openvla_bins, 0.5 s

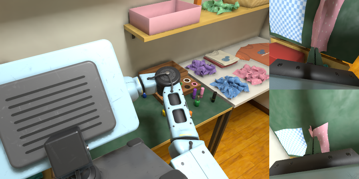R -184 173 847, -7 58 81, 45 74 -50, 2. L -348 233 792, -7 58 81, 45 75 -49, 2. Base. Camera 762, -7 -78 -63

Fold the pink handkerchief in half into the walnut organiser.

121 108 127 162 116 141 0 121 108 127 162 116 139 0 128 128 128
